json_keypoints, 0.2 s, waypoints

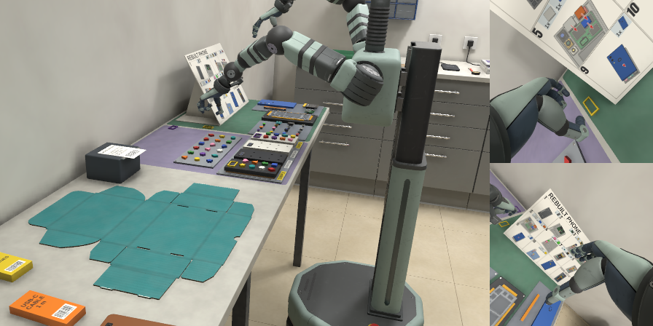R 487 -282 329, 0 0 -100, 100 0 0, 81, tips 13 -10 103, 18 89 104, 3 90 105, -11 90 102. L 631 -25 50, -2 -1 -100, -100 5 2, 30, tips 13 -10 91, 13 -69 92, 5 -36 62, -9 -34 55. Base. Camera 23 1685 557, 24 -90 -36, -96 -27 4
{"right": {"points": [487.0, -282.4, 449.0, 436.5, -282.2, 329.1, 537.1, -282.2, 328.9], "thumb": [12.5, -10.3, 103.3], "index": [17.8, 89.0, 104.3], "middle": [3.3, 89.6, 105.3], "ring": [-10.6, 89.9, 102.2]}, "left": {"points": [633.4, -23.7, 170.2, 606.4, -23.4, 50.6, 656.5, -26.0, 49.8], "thumb": [13.2, -10.0, 91.1], "index": [13.0, -69.2, 91.7], "middle": [4.8, -36.4, 62.1], "ring": [-8.6, -33.9, 55.2]}, "base": [0.0, 0.0, 0.000]}

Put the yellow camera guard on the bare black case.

{"right": {"points": [487.0, -281.8, 449.0, 436.5, -281.7, 329.1, 537.1, -281.7, 329.0]}, "left": {"points": [641.0, -29.1, 148.2, 614.8, -30.0, 28.4, 665.3, -29.9, 28.0], "thumb": [13.2, -9.8, 91.1], "index": [13.0, -69.3, 91.7], "middle": [4.8, -37.1, 62.1], "ring": [-8.6, -33.2, 55.3]}, "base": [0.0, 0.1, 0.000]}
